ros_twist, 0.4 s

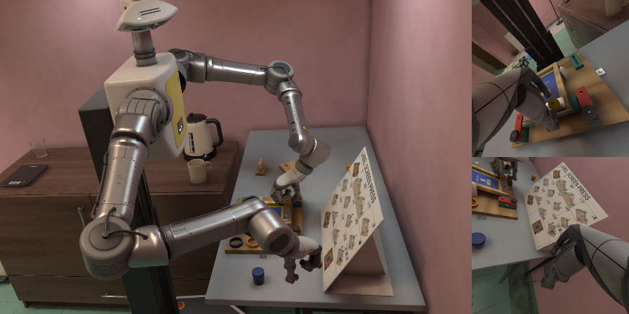R 465 -441 152, 0 0 -100, 74 67 0, 17, tips 16 27 122, 17 75 123, 7 47 80, -11 43 71. L 459 5 78, 1 0 -100, 100 8 1, 17, tips 16 -27 122, 18 -74 123, 7 -47 73, -11 -45 65. Base. Camera 400 -1259 922, -7 89 -45, 99 3 -11

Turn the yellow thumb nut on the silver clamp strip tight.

right_twist: {linear: {x: 0.001, y: 0.000, z: 0.000}, angular: {x: 0.00, y: 0.00, z: 0.00}}
right_gripper: {position: 0.017}
right_thumb: {thumb_x: 0.000, thumb_y: 0.000, thumb_z: 0.000}
right_index: {index_x: 0.000, index_y: 0.000, index_z: 0.000}
right_middle: {middle_x: 0.000, middle_y: 0.000, middle_z: 0.000}
right_ring: {ring_x: 0.000, ring_y: 0.000, ring_z: 0.000}
left_twist: {linear: {x: -0.001, y: 0.002, z: -0.004}, angular: {x: 0.00, y: 0.02, z: 0.46}}
left_gripper: {position: 0.017}
left_thumb: {thumb_x: 0.000, thumb_y: -0.010, thumb_z: 0.000}
left_index: {index_x: -0.001, index_y: 0.010, index_z: 0.000}
left_middle: {middle_x: -0.003, middle_y: 0.000, middle_z: 0.014}
left_ring: {ring_x: 0.000, ring_y: 0.003, ring_z: 0.011}
cmd_vel: {linear: {x: 0.000, y: -0.001}, angular: {z: 0.000}}
